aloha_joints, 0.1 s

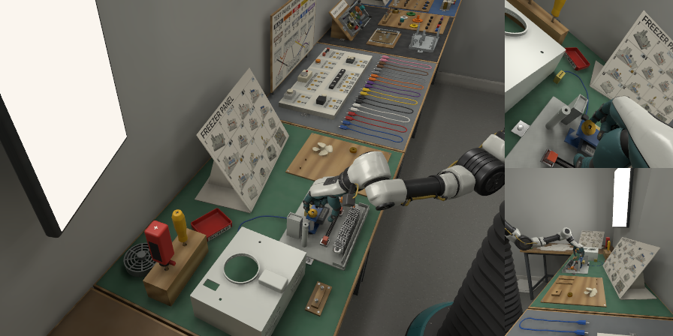R joints 32 -3 70 -31 -76 49, 589 -286 86, 1 -1 -100, 68 -73 1, 31, tips 15 19 124, 13 86 125, 6 43 74, -10 40 66, -22 39 60. Torso joints 448. Base. Camera 994 416 927, -22 -73 -64, -95 32 -3
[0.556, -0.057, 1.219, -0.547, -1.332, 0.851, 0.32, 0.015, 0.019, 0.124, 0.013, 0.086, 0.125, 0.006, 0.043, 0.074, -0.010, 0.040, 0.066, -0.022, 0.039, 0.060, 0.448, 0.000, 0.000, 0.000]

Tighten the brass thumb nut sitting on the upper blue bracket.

[0.565, -0.041, 1.214, -0.504, -1.319, 0.817, 0.18, 0.015, 0.019, 0.124, 0.018, 0.058, 0.122, 0.006, 0.044, 0.073, -0.010, 0.041, 0.065, -0.021, 0.039, 0.059, 0.448, 0.001, 0.001, 0.004]
